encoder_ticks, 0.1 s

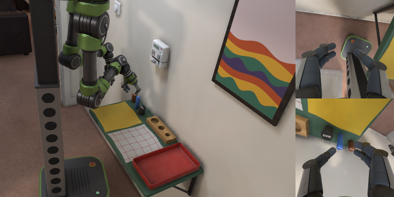R joints -54 -7 110 -42 -91 -79, 381 52 979, 24 24 -94, -70 71 0, 44, tips 0 -31 145, 12 30 147, -12 30 147. L joints 41 -20 110 37 -106 70, 289 316 897, 0 0 -100, 26 -97 0, 44, tips 0 31 146, 12 -30 147, -12 -30 147. Torso joints 782. Base. Camera -78 -1355 1929, 31 77 -56, 95 -29 13
1436,1969,3304,1567,1012,1146,44,0,-31,145,12,30,147,-12,30,147,2513,1822,3298,2470,840,2839,44,0,31,146,12,-30,147,-12,-30,147,782,0,0,2048

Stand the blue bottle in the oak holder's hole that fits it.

1495,2029,3225,1578,1063,1120,44,0,-31,146,12,30,147,-12,30,147,2512,1822,3298,2470,841,2839,44,0,31,146,12,-31,147,-12,-31,147,782,0,0,2048
